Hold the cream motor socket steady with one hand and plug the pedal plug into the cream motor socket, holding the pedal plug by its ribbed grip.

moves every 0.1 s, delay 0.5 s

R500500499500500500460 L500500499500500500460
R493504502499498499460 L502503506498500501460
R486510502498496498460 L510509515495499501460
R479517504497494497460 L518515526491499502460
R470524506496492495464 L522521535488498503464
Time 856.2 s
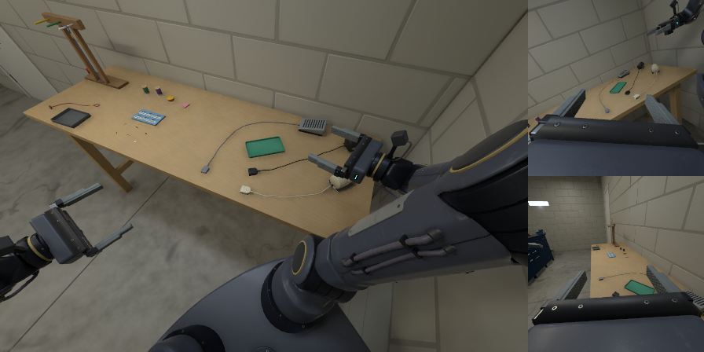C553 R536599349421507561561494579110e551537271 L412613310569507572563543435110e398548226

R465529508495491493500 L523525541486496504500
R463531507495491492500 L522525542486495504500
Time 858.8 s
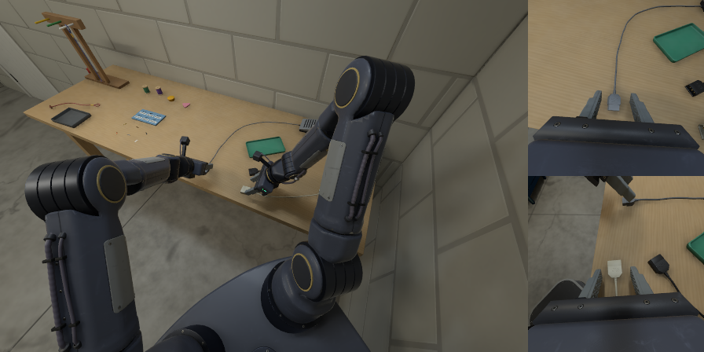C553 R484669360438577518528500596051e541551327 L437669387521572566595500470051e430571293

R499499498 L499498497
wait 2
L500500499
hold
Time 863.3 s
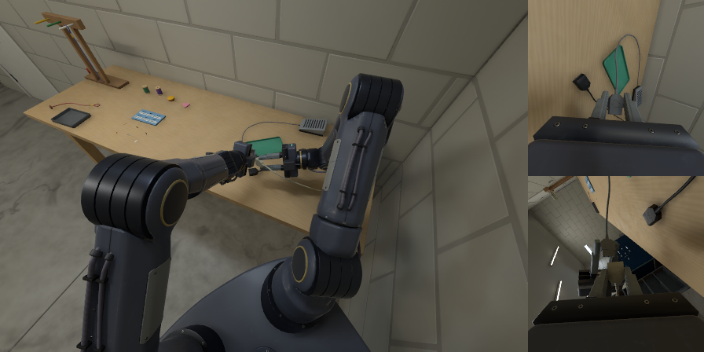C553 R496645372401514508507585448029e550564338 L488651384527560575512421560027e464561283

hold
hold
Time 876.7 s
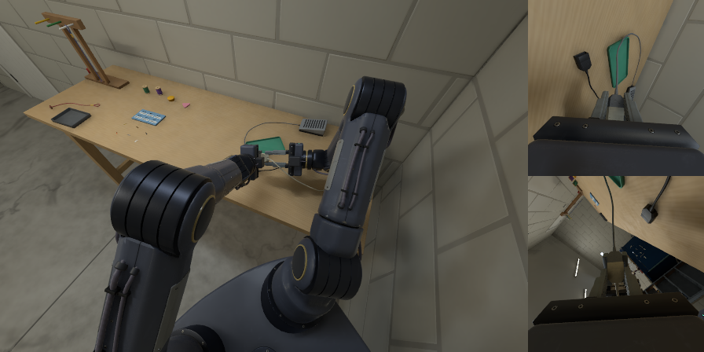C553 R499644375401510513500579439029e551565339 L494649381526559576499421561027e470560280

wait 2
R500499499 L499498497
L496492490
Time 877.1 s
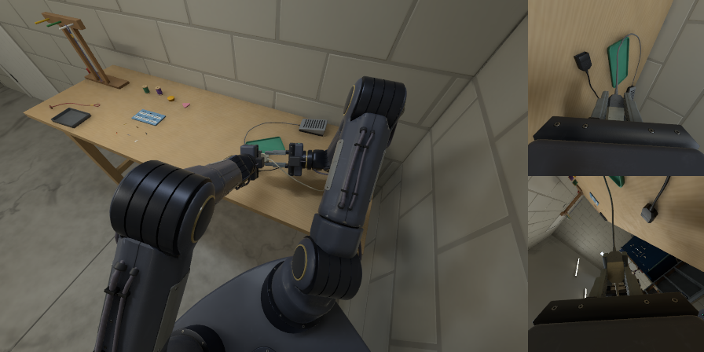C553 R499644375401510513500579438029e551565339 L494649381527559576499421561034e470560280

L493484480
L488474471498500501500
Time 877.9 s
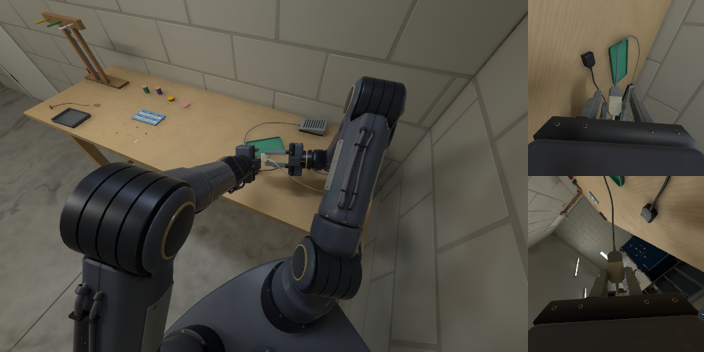C553 R499644374401510513500579439029e551565339 L489640370526562574500423564052e461550270

R489506494524487490500 L471484486494500501500
R489507495524487490500 L482490492
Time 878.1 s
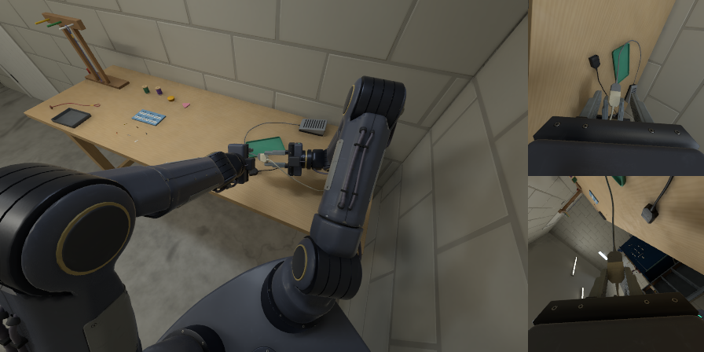C553 R497645374401513509507585447029e551565339 L481632363524569568502429571052e444545267

R489508495524487490500
R489509494524487490500
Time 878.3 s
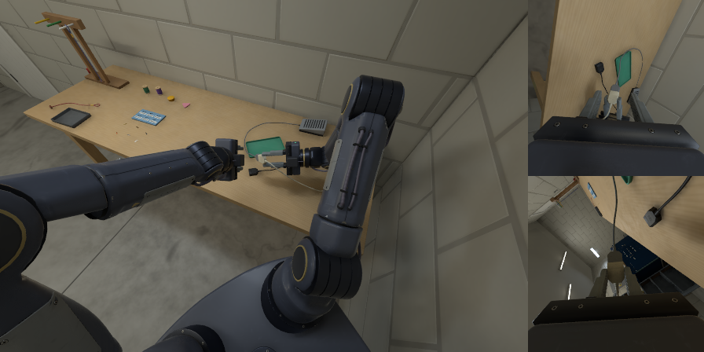C553 R495646373402519503517591463029e549564338 L473626359521574564504434575052e430544262

R490509494524487490500
R491510495524488490500
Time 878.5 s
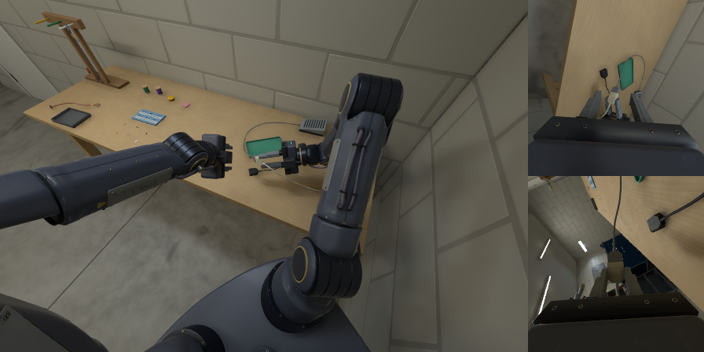C553 R493647372404526497526595482029e548563338 L467623356521576561504437577052e423545258

R491511495524488490500
R491512495524487489500
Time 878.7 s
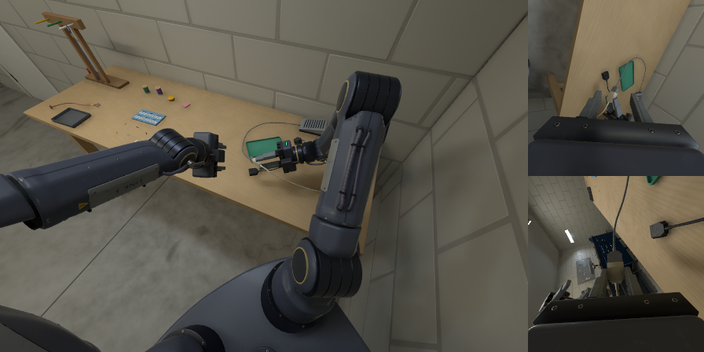C553 R491649371405532494532595498029e546561337 L467623356521576561504437577052e421545257

R492513495524487489500
R493513496524487490500
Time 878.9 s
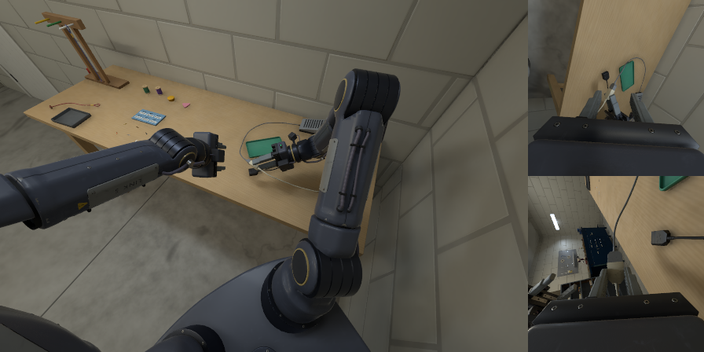C553 R489651370409540491538591518029e544560336 L467623356521576561504437578052e421545258

R494514496524487490500
R494516496524487490500
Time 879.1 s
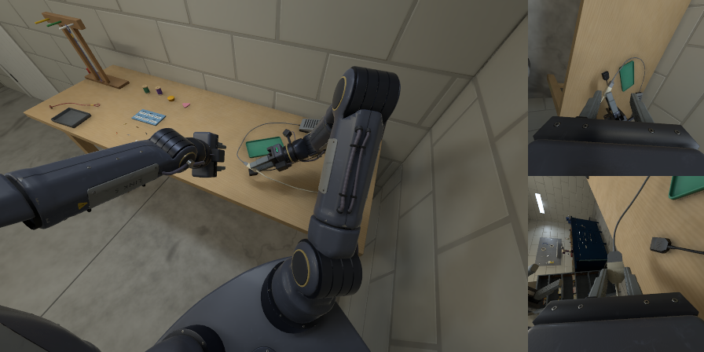C553 R487654369413548491542583537029e543558334 L467623356521576561504437578052e421545258

R494516496524487490500
R494517496525487490500
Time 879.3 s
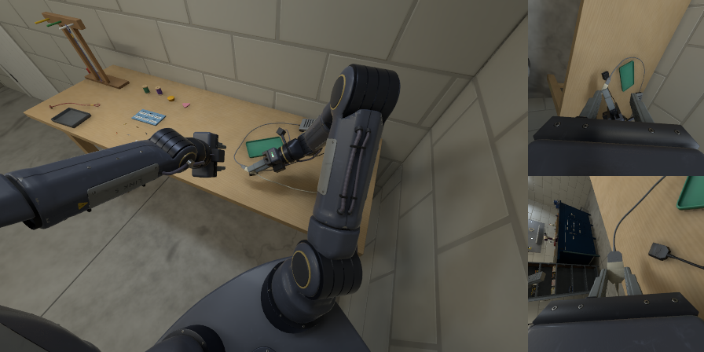C553 R485658368419558493543567560029e541556333 L467623356521576561504437578052e421545258

R495517496524488490500
R497516497521489491500
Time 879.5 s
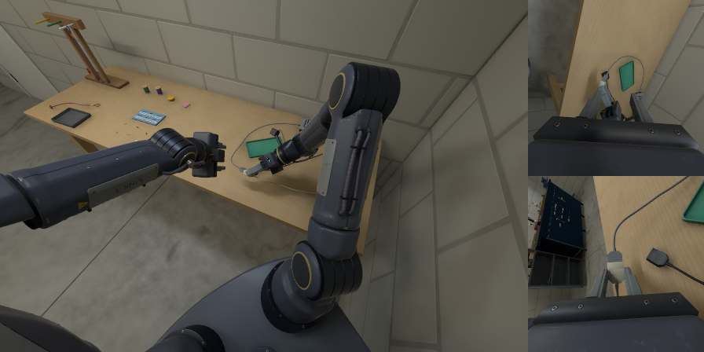C553 R484661368424565496541552575029e540555332 L467623356521576561504437578052e421545258

R498514498517490492500
R498514498512494495500e501508509
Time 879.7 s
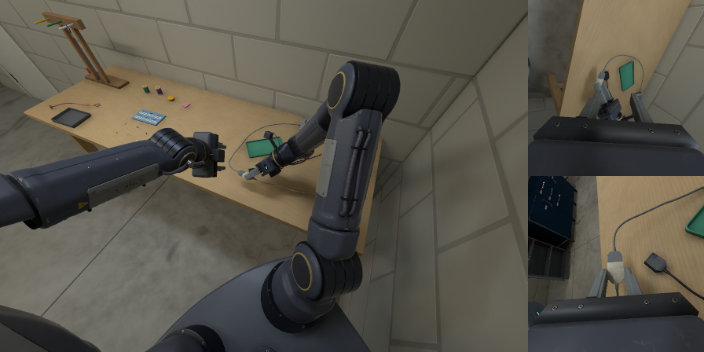C553 R482665367429571502536534587029e540555331 L467623356521576561504437578052e421545258

R499514498506497498522e501510511
R499510498
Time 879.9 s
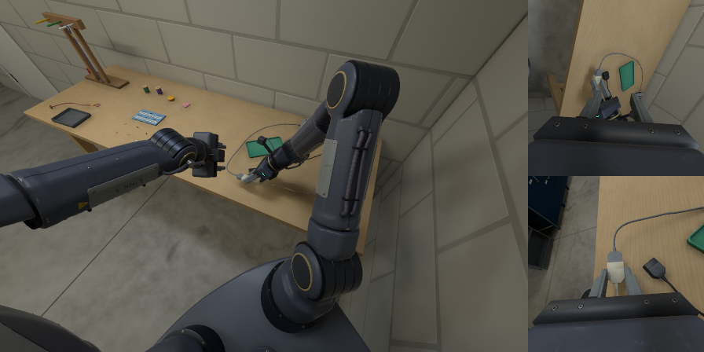C553 R482668367433574507532520593029e540555332 L467623356521576561504437578052e421545258

R500504499
hold
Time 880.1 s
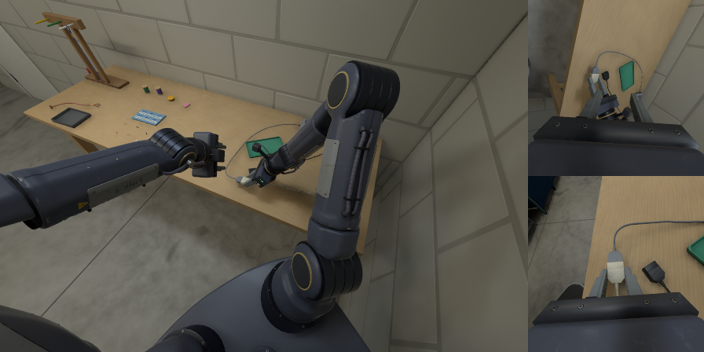C553 R481672367437577513524504597029e540556333 L467623356521576561504437578052e421545258

hold
hold
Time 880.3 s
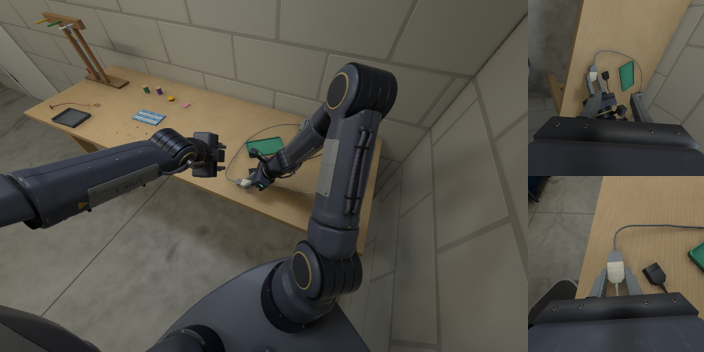C553 R481675366438577514522500597029e541558335 L467623356521576561504437578052e421545258

hold
hold
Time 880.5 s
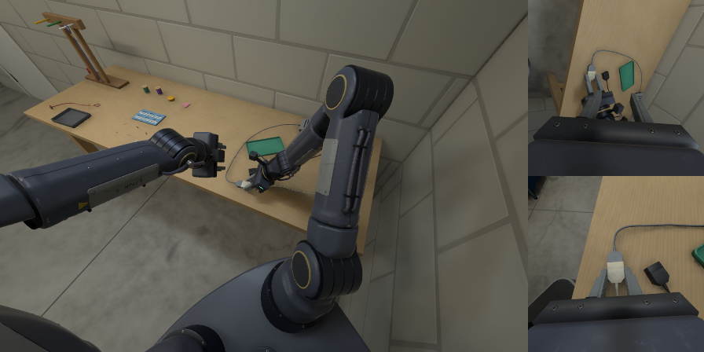C553 R481676366438577514522500597040e541559336 L467623356521576561504437578052e421545258

R505490498
R512479497
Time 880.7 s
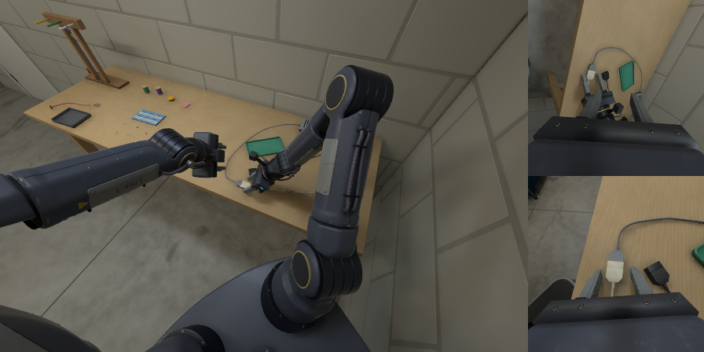C553 R481676366438577514522500597051e541559336 L467623356521576561504437578052e421545258

R520468498
R525462499
R527459500
R526461501
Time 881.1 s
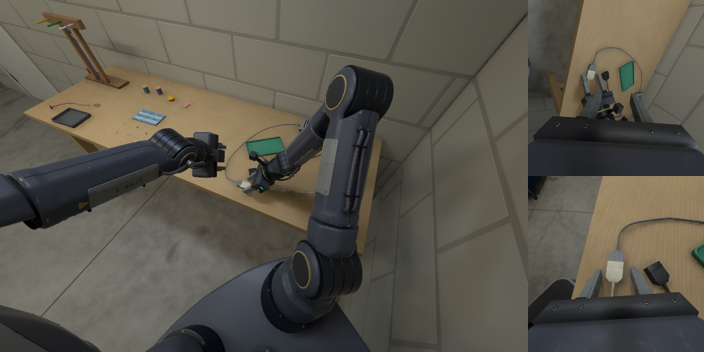C553 R481675366438577514522501597051e541558335 L467623356521576561504437578052e421545258

R523466502
R518474502
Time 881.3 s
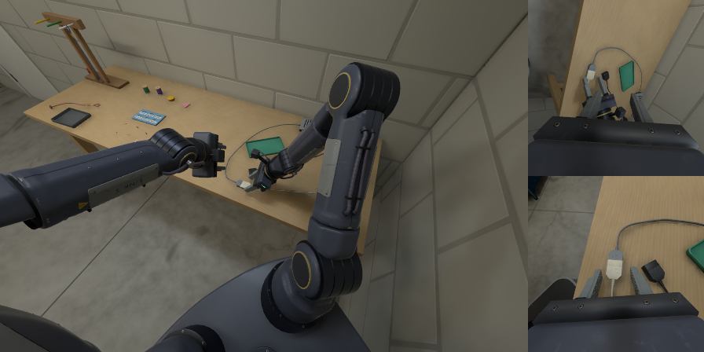C553 R484670366438577514522500597051e543553328 L467623356521576561504437578052e421545258

R510485501
hold
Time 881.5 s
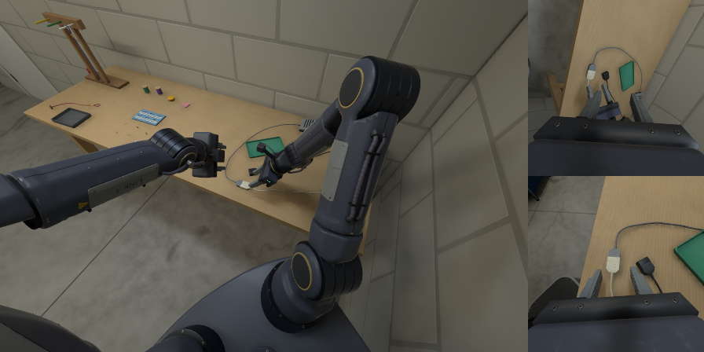C553 R490661366438577514523500597051e545547320 L467623356521576561504437578052e421545258

hold
hold
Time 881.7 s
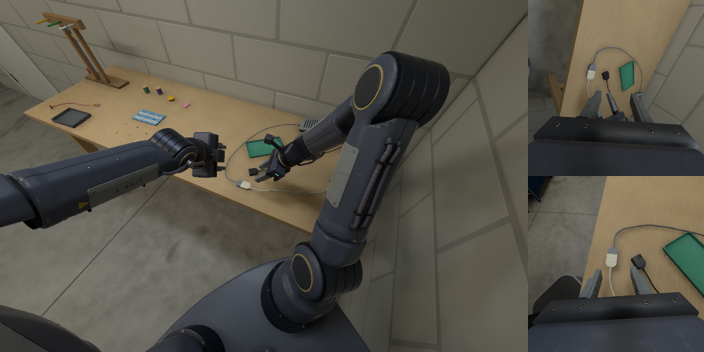C553 R496653367438577514523500597051e547544313 L467623356521576561504437578052e421545258

hold
hold
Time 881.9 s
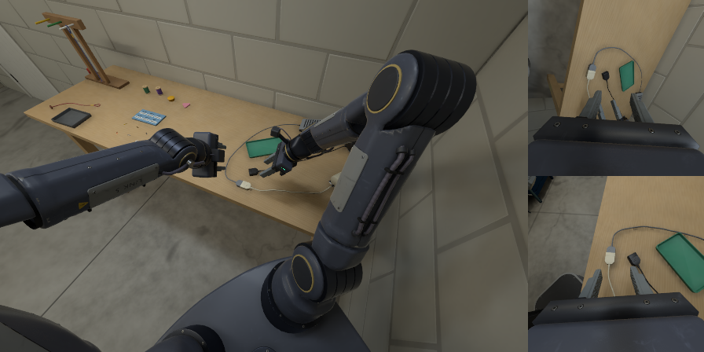C553 R500648368438577514523500597051e548543310 L467623356521576561504437578052e421545258

hold
hold
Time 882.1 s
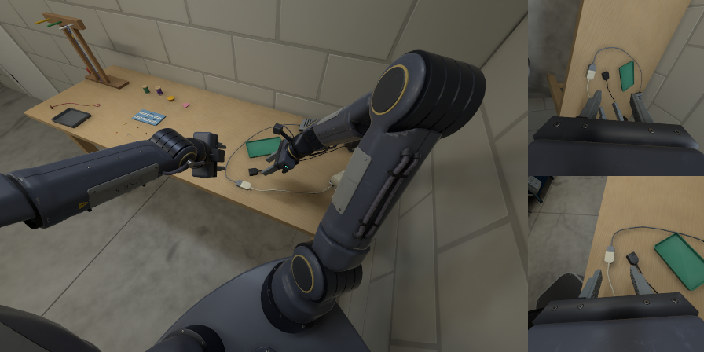C553 R500648367438577514522501597051e548543310 L467623356521576561504437578052e421545258

hold
hold
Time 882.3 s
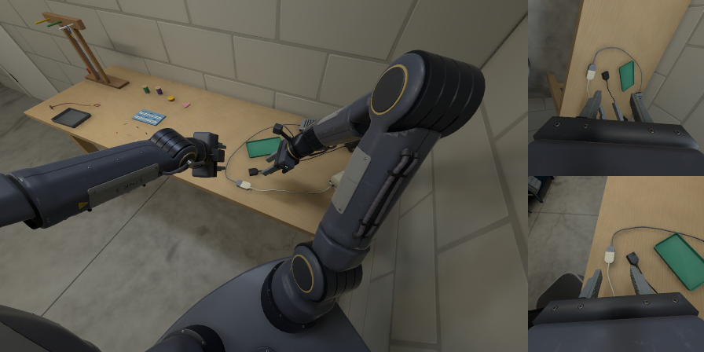C553 R500648368438577514522501597051e548543310 L467623356521576561504437578052e421545258

hold
hold
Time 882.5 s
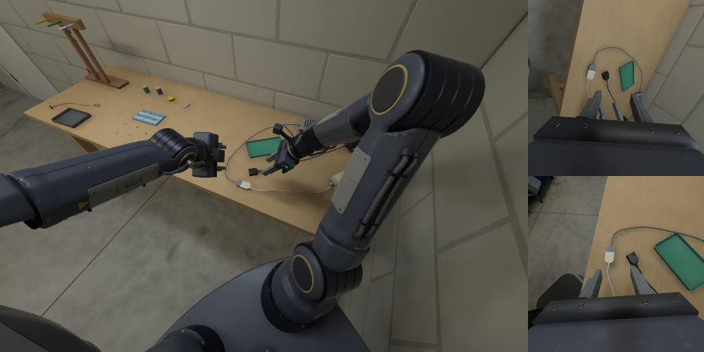C553 R500648368438577514522500597051e548543310 L467623356521576561504437578052e421545258

hold
hold
